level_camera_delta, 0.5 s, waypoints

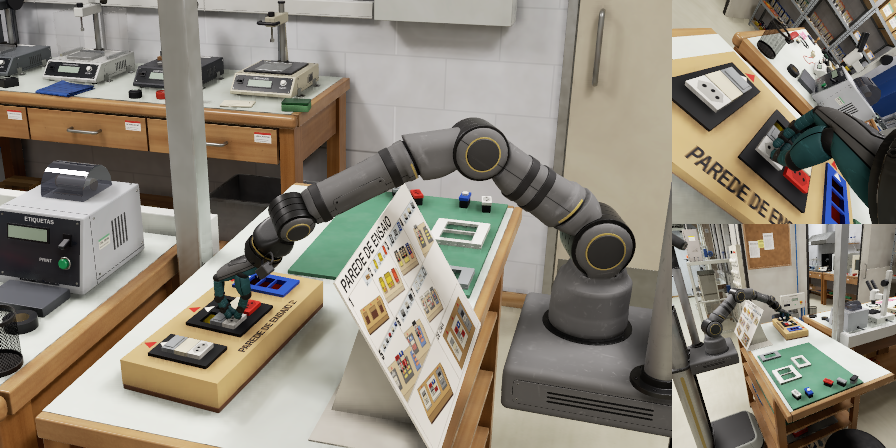R -178 711 1350, -1 100 0, -92 -1 40, 2, tips 12 32 104, 17 47 105, 3 47 105. Base. Camera 793, 0 38 93, 100 0 0

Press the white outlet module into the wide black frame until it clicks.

R501487501500500499547t502473500i501524499m500523500 B500500500
